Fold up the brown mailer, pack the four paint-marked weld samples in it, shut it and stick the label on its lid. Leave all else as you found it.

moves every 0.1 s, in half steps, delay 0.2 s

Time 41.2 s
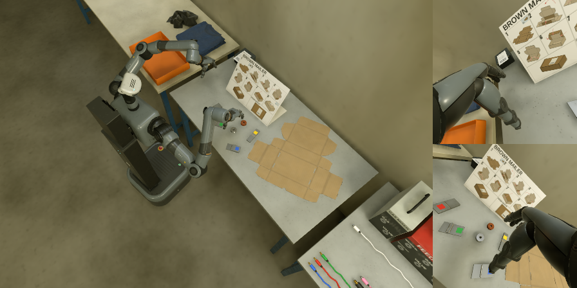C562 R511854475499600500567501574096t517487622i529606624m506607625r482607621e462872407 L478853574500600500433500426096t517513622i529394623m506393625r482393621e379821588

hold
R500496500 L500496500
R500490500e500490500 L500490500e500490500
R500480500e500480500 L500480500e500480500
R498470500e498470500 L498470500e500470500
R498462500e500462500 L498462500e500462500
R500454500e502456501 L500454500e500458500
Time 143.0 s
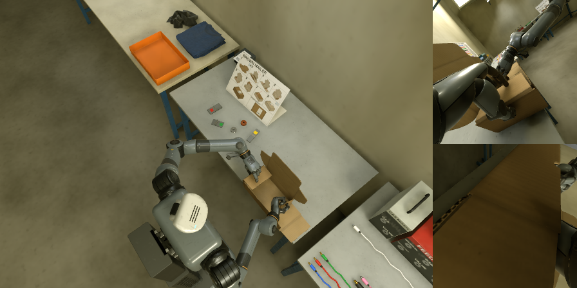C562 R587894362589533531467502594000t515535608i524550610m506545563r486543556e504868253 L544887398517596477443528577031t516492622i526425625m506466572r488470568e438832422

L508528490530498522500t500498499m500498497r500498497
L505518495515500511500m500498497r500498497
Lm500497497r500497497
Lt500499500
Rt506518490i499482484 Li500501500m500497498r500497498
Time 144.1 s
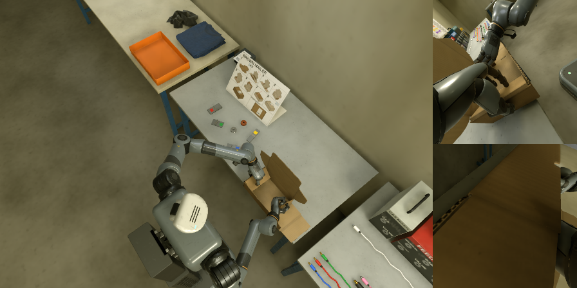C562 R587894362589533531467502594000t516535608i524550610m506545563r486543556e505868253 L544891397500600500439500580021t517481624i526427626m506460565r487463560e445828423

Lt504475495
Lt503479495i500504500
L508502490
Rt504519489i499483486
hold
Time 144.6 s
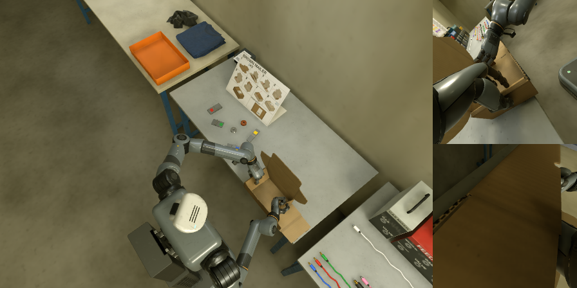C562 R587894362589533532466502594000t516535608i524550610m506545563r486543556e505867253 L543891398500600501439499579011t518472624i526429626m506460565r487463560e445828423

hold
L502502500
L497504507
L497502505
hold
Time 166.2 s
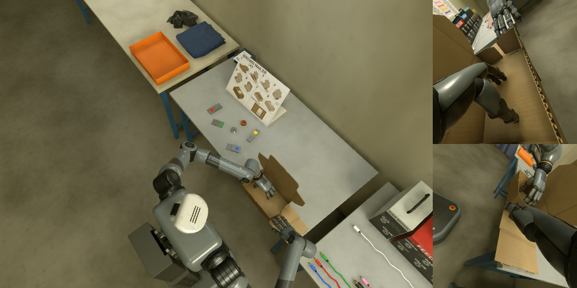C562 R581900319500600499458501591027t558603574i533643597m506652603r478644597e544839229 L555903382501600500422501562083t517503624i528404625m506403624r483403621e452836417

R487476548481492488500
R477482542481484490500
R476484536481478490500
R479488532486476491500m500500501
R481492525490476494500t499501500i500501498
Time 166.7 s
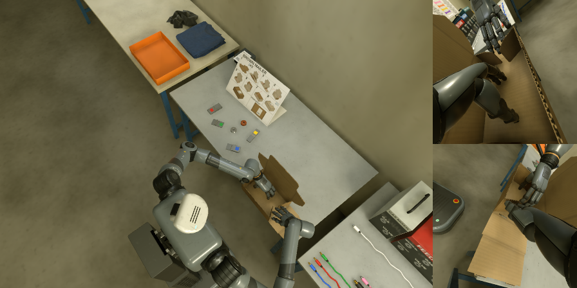C562 R579894330510598482451520585028t558603574i533642597m506653601r478644597e553839241 L555903382501600500422501562083t517503624i528404625m506403624r483403621e452836417

R483498516493480497500t500501500i500502498 Lt500499500
R489500507498488499500t501500500i500501499
R497504495510500506500t503499500i500501499
R509508477527514518500
R517510457532524523500
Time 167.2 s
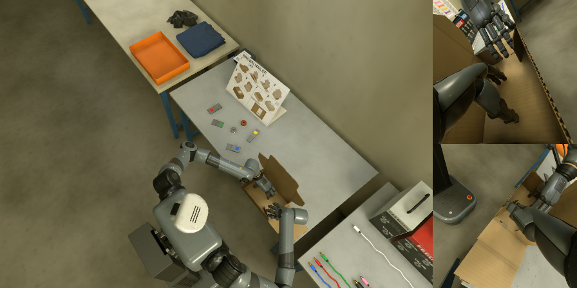C562 R576892335517596479439527575027t554605574i533643596m506653602r478645597e555838245 L555903382501600500422501563083t517503623i528404625m506403624r483403621e452836417

R522508437529530518500t502499500
R515506423519538510500
R506506410507546504500t499500500e430486410
R488514406500556502500i500500501
R468522413500564500500
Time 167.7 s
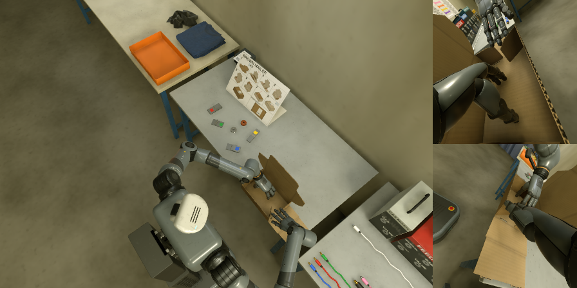C562 R578894320500600499461501592029t559603574i533643596m506653602r478645597e541837224 L555903382501600500422501563083t517503623i528404625m506404625r483403621e452836417

R448528428500568498500i500499501
R435532451500570498500e368514453 Lm500497501
R425534470500572498500e344540483
R421534479500572498500e325552514
R429540486500566498500e327548542
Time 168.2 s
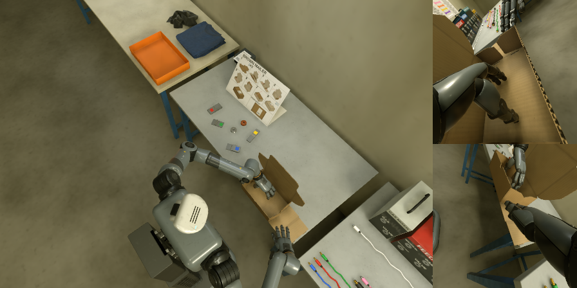C562 R566900301500600500522501598028t558603574i533642597m506653602r478645597e507838207 L555903382502600500422501563083t517503623i528404625m506404625r483403621e452836417

R441550493500558498500e345542565
R460562503498544500500e385536572 L498514500
R478574511498530500500e428534570
R508564525500516500500e477538561 Lm500498500
R544532541500506500500e529544547
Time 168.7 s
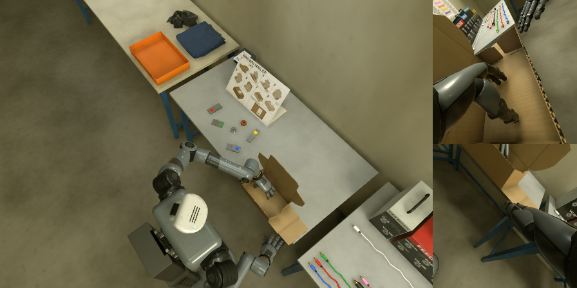C562 R551913299500600499569501573028t558603574i533643596m506653602r478645597e472849222 L555903382502600500422501562083t517503624i528404625m506403625r483403621e452836417

R552500537e546536528
R529478520 Lt500500501
R511462504500494500500 Lt500500501
R513448495500486500500
R525444492500476500500m500501498 Lm500498501
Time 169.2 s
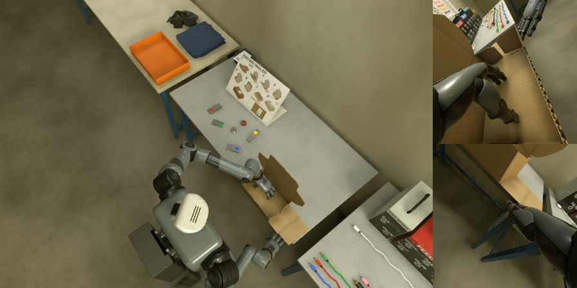C562 R558916305500600499572501570028t558603574i533642597m506653602r478645597e479855227 L555903382501600500422501563083t517503624i528404625m506403624r483403621e452836417

R535444492500466500500m500500499 Lt500501499
R539442499502458500500m500502498
R538444505502454501500i500503497
R538444512500452502500
R538446520500452500500i500503497 Lm500499501
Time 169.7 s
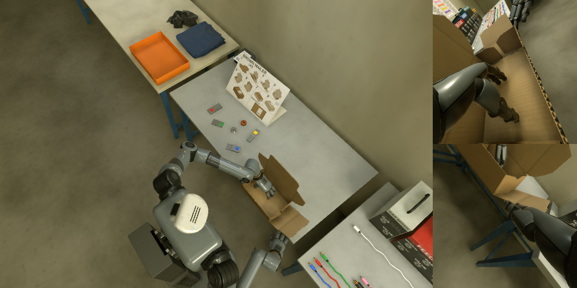C562 R565902303500600499548501588028t558603574i533641598m506654601r478645597e500847214 L555903382501600500422501562083t517503624i528404625m506403624r483403621e452836417

R535448529502452500500i500503497m500499500
R530452534502452501500
R526454541500454502500e586484527
R525458546500454502500
R519470539500464502500i500501498 Lt499501500
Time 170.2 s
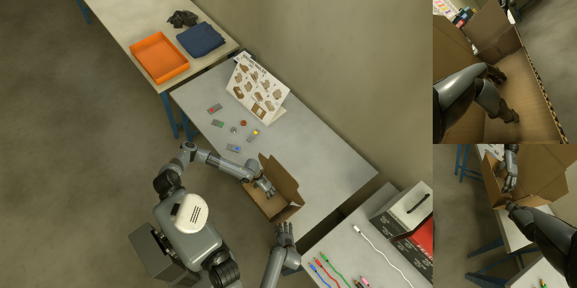C562 R574888310501600499505501600028t558603574i533643597m506652602r478645597e526839214 L555903382502600500422501562083t517503624i528404625m506403625r483403621e452836417

R509486521i500502497
Ri500501498
R500500500502500500500i500503495 Lm500499501
Lt499501499
Lm500500501
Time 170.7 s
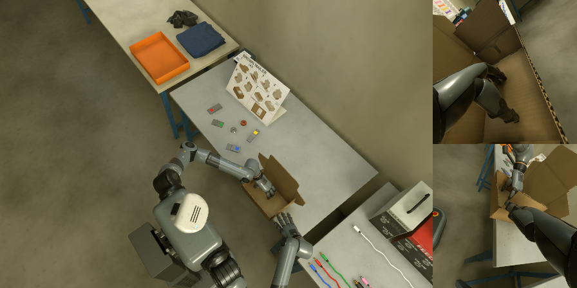C562 R576883316500600499485501599027t558603574i533641598m506653601r478645597e535838219 L555903382502600500422501562083t517503624i528404625m506403625r483403621e452836417

Rt503498501i500500499m500500501
Rt519481512i499492509m500494507r500498503
Rt521453530i498483515m500481516r501489510
Rt500425544i497475518m500467519r503475519
Rt457410539i497477514m500467515r503470519 Lt500499501
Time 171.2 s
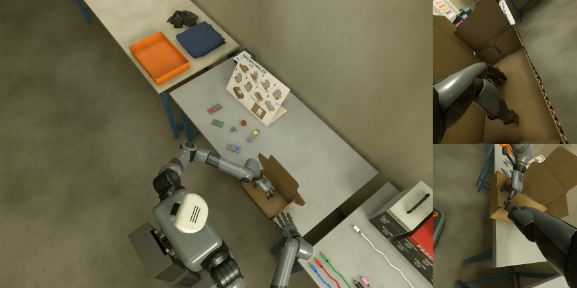C562 R576883316500600500485500599032t569594580i532636605m506649605r478644598e534838219 L555903382502600500422502562084t516504623i528404625m506403625r483403621e452836417

Rt442427520i498484508m500477508r503475513
Rt458459505m500486504r501485506
Rt482480497m500489502 Lm500501500
Rt490493498m500491500
Lt500499500
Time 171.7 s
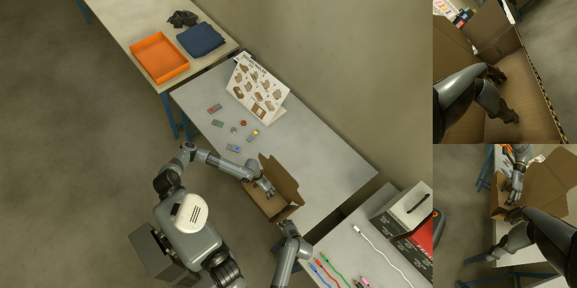C562 R576883316500600500485501599096t525493624i529606624m506609625r482608621e534838219 L555903382502600500422501562084t516504624i528404625m506403625r483403621e452836417

R503500503t495505501i500498501r500497500
R507496521509494504500t498511501i499493501m500496499r501491500
R513492540520486508500t500514501i499489501m500492500r501487500 Lm500501501
R518490549527484508500i499488500m500488500r501487500
R518490549528484508500i499489499m500488500r501487500
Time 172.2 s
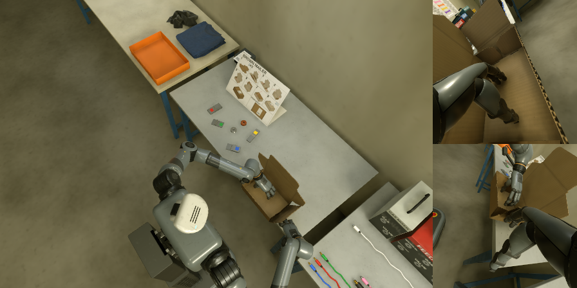C562 R577882319498600504482496598089t517494623i528600625m506599624r483601621e536839222 L555903382501600500422501562084t516504624i528404625m506403624r483403621e452836417

R516490550528484508500i499489500m500488500r501487500
R516490550526484506500t499502498i499487500m500488500r501488500
R510492545522486507500t499508499i499489500m500494500r501494500 Lt501498500m500502501
R506494542520486508500t500512500i500495500m500495500r500495500
R500494535515486505500t500512500i500497500m500497500r500496500
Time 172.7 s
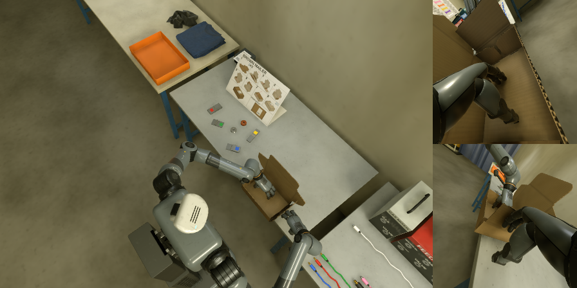C562 R581879333489595528468470590059t517505624i527581625m506580625r484580621e540845233 L555903382501600500422501562084t516504624i528404625m506403624r483403621e452836417

R495496530511486504500t500506500i500495500m500496500
R489498525510486506500t501515498i499488499m500494499
R490498521510488506500t502525494i499484497m500492498
R494500512t500499500i500504500m500503500 Lm500502502
Rt499490502m500507501
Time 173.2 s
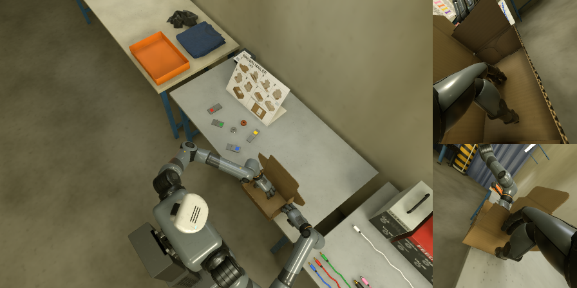C562 R579878341480590538459457580031t517523623i526569624m506572624r485576621e543848241 L555903382502600500422501562084t517504623i528404625m506403624r483403621e452836417

Rm500509502 Lt501497501m500503502
Rm500507501 L500500500500500500500t500498501m500502501
Rm500505501
Lm500501500
L500502500t500501500m500499499
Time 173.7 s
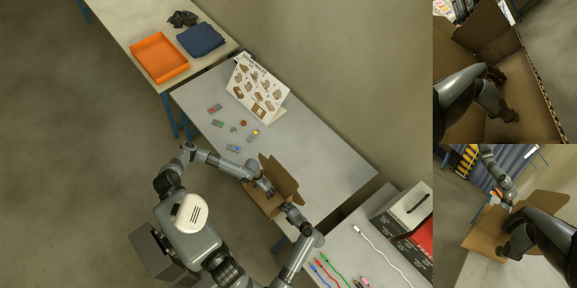C562 R579878342478589539459455579042t517518624i526576624m506577625r485576621e543848241 L555902382503600500422502562081t517502624i528404625m506405626r483403621e452836417

Rm500501500
hold
R499498502502498500500m500499500
R495496503504496501500 Lm500499500
R492498510509494504500m500499500 Lt500501499
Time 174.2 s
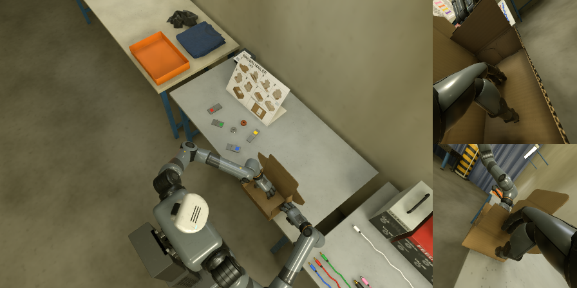C562 R579878342478589539458455579043t517517624i526576624m506578625r485576621e543848241 L556902382502600500422501562082t517503624i528404625m506404625r483403621e452836417

R490500519512492506500
R487506524512492507500
R487512522512496507500
R485520522510498506500
R486524520505498503500
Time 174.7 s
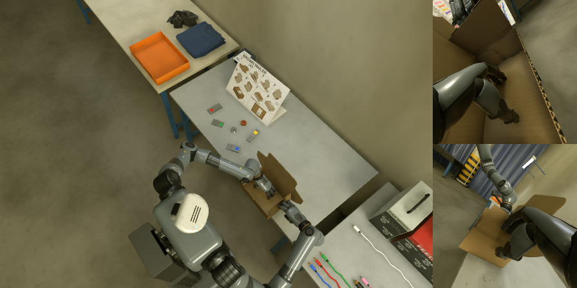C562 R576878346472584546456446572042t517517624i526576624m506576625r485576621e542851246 L556902382502600500422501562083t517504623i528404625m506403625r483403621e452836417

R488524519498496499500
R490524517488496493500m500499500
R493524512480498486500 Lm500500499
R494524510473498482500
R492528508468498479500
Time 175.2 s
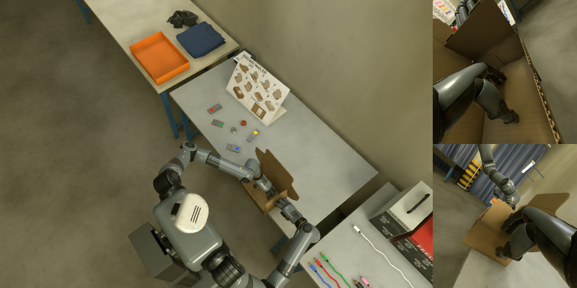C562 R573884351472585544454448572042t517517624i526576624m506576625r485576621e543852249 L556903382502600500422502562083t517504623i528404625m506403625r483403621e452836417

R492528508468500479500m500501500
R495518505478500485500 Lt500499501m500500501
hold
Rm500501500
Lt500499500
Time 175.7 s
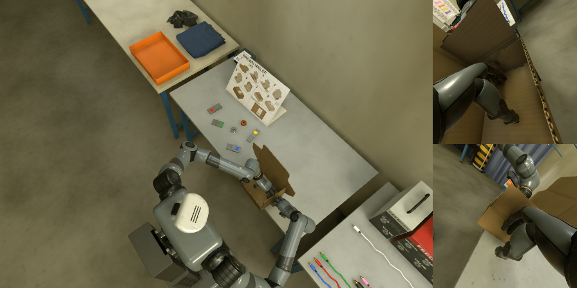C562 R572891352486597522447474581042t517517624i526576624m506576625r485576621e547849250 L555903382502600500422501562084t517504623i528404625m506403624r483403621e452836417

hold
hold
R498498500
R496498501
Lm500499499
hold
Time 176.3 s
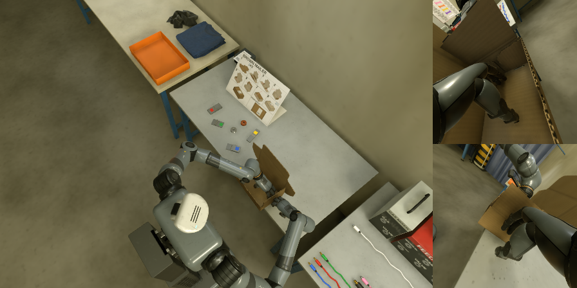C562 R572890352486597522447474581042t517517624i526576624m506576625r485576621e547849250 L556902382502600500422501562083t517503624i528404625m506404625r483403621e452836417

hold
R499518502488500493500
R497534505476500483500 Lm500500501
R497538505473500482500
R499534502478500485500
R500528500486500491500 Lm500501500
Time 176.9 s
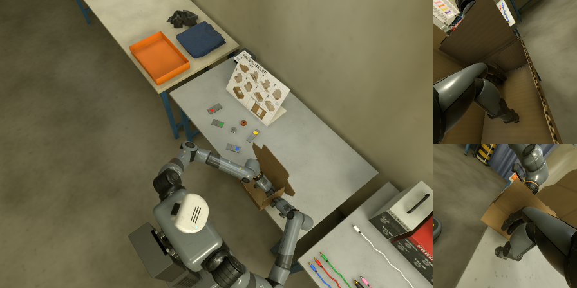C562 R572895352493599511445487583042t517517624i526576624m506576625r485576621e549848252 L556903382502600500422501562084t517503624i528404625m506403624r483403621e452836417

R502520500490500494500
hold
R500504500498500499500
Rm500500499
hold
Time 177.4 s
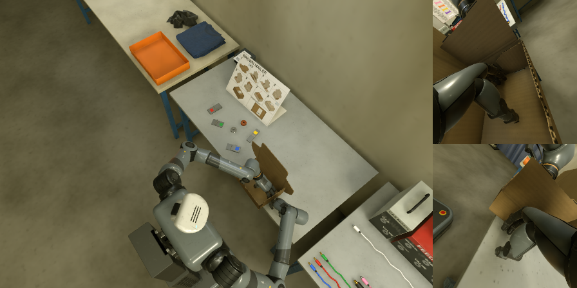C562 R572901352500600501445499583042t517517624i526576624m506576625r485576621e549848254 L556903382502600500422501562083t517503624i528404625m506404625r483403621e452836417

hold
R503480485507508503500 L493468512500508500500
R506462472512516506500m500501501 L486436528500518500500
R505454470516518509500 L477422542500518500500
R505454476519518510500 L469424550500514500500
